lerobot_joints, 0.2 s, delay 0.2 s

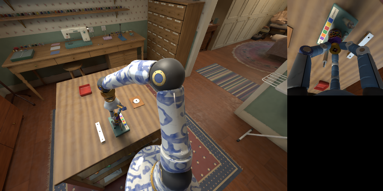R joints 10 28 46 106 -24 56 -58, 452 191 135, 0 0 -100, -25 97 0, 23, tips 0 -19 147, 16 10 147, -17 10 146. Torso joints 509. Base. Camera 18 128 719, 67 -19 -72, -28 -96 0
{"j1.pos": 10.0, "j2.pos": 28.0, "j3.pos": 45.9, "j4.pos": 105.9, "j5.pos": -24.0, "j6.pos": 56.4, "j7.pos": -58.0, "grip.pos": 16, "thumb_x.pos": 0.0, "thumb_y.pos": -19.3, "thumb_z.pos": 146.9, "index_x.pos": 16.5, "index_y.pos": 10.0, "index_z.pos": 146.5, "middle_x.pos": -16.6, "middle_y.pos": 9.8, "middle_z.pos": 146.1, "t1.pos": 509.2, "forward.pos": 0.0, "left.pos": 0.0, "turn_left.pos": 0.0}

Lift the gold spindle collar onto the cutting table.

{"j1.pos": 15.8, "j2.pos": 23.9, "j3.pos": 47.8, "j4.pos": 102.9, "j5.pos": -20.0, "j6.pos": 62.1, "j7.pos": -65.0, "grip.pos": 5, "thumb_x.pos": 0.0, "thumb_y.pos": -7.8, "thumb_z.pos": 141.4, "index_x.pos": 3.5, "index_y.pos": 1.6, "index_z.pos": 139.0, "middle_x.pos": -4.6, "middle_y.pos": 2.3, "middle_z.pos": 139.6, "t1.pos": 509.1, "forward.pos": -0.1, "left.pos": 0.1, "turn_left.pos": 0.0}
